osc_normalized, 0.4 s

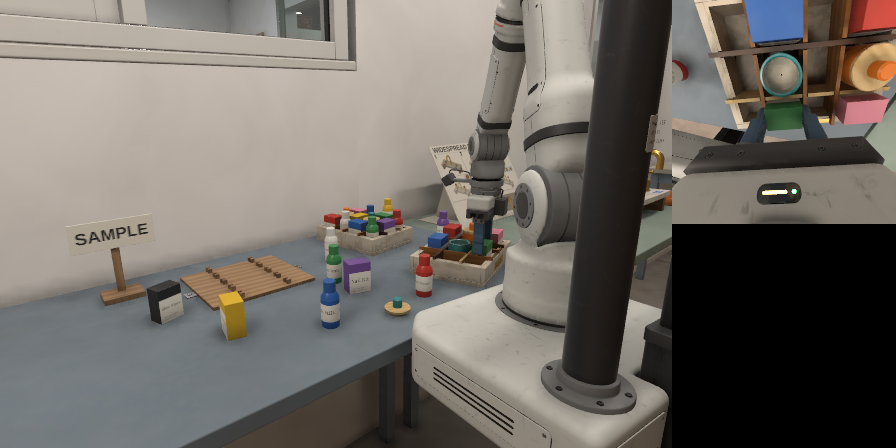R 334 -161 67, 1 0 -100, 42 -91 0, 47. Base. Camera -288 583 368, 83 -49 -25, -51 -86 -3

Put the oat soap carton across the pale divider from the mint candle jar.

[0.000, 0.000, -0.004, 0.000, 0.000, 0.000, -0.07, 0.000, 0.000, 0.000]
